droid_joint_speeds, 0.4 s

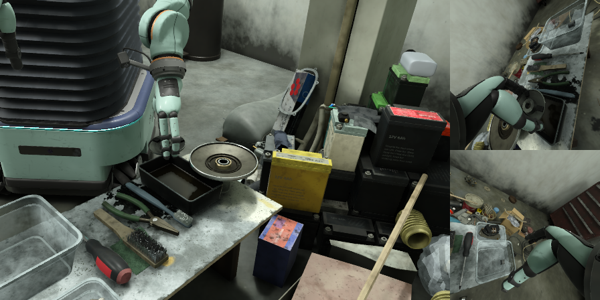R joints 54 -7 -39 78 130 94 -153, 551 100 470, 0 0 -100, 100 0 0, 81, tips 13 -10 103, 18 89 104, 3 90 105. L joints 0 12 -6 96 -6 -39 49, 383 281 295, 0 0 -100, -97 -24 0, 66, tips 13 -3 105, 18 -82 107, 3 -80 105. Torso joints 23. Camera 989 337 637, -86 8 -50, 5 100 8

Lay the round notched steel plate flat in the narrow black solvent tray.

[0.00, 0.00, 0.00, 0.00, 0.00, 0.00, 0.00, 0.00, 0.000, 0.000, 0.000, 0.000, 0.000, 0.000, 0.000, 0.000, 0.000, 0.05, -0.03, 0.01, -0.14, -0.08, 0.10, 0.01, 0.37, -0.005, 0.002, 0.000, 0.000, 0.000, 0.000, 0.002, 0.002, 0.000, 0.000]
